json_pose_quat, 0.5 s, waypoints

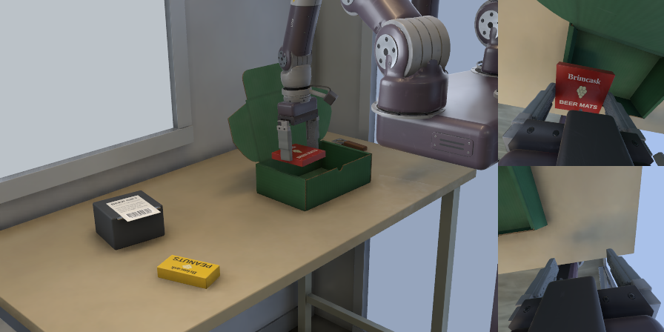R 297 -240 928, 2 0 -100, 0 -100 0, 94. L 429 57 909, -7 1 -100, 5 -100 -1, 92. Base. Camera -543 1196 1426, 67 -66 -35, -71 -70 -3
{"right": {"position": [0.297, -0.240, 0.928], "rotation": [0.000, 1.000, 0.002, 0.012], "gripper": 0.094}, "left": {"position": [0.429, 0.057, 0.909], "rotation": [0.005, -0.999, -0.024, 0.036], "gripper": 0.092}, "base": [0.000, 0.000, 0.000]}

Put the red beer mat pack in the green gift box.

{"right": {"position": [0.297, -0.239, 0.928]}, "left": {"position": [0.451, -0.055, 0.860], "rotation": [-0.001, -0.999, -0.020, 0.036], "gripper": 0.088}, "base": [0.000, 0.000, -0.001]}
